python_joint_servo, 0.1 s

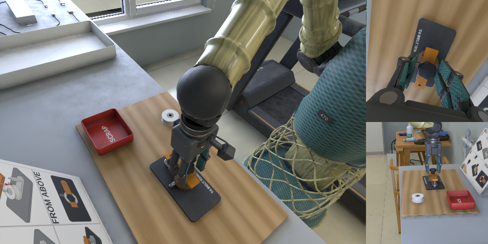R joints 141 -2 27 81 -17 -64 106, 810 36 942, -1 -1 -100, 97 25 -1, 47. Torso joints 425. Camera 980 260 1397, -36 -58 -73, -90 43 10
arm.servo_j([2.459, -0.044, 0.477, 1.410, -0.299, -1.119, 1.858])
arm.gripper.move(0.047)
torso.move(0.425)

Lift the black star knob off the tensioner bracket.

arm.servo_j([2.497, -0.123, 0.369, 1.412, -0.146, -1.092, 2.233])
